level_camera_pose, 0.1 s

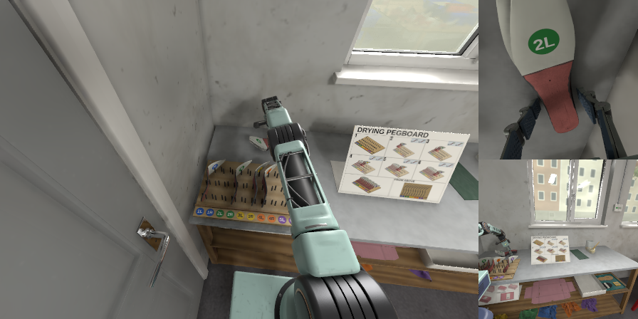R 201 733 781, 25 94 24, -31 -16 94, 74. Base. Head 6 49. Camera 762, 0 75 66, 100 0 0
R550683445525594524469484594074 B500500500 E500500

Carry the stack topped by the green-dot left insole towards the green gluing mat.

R550682445525594524470484594034 E499500
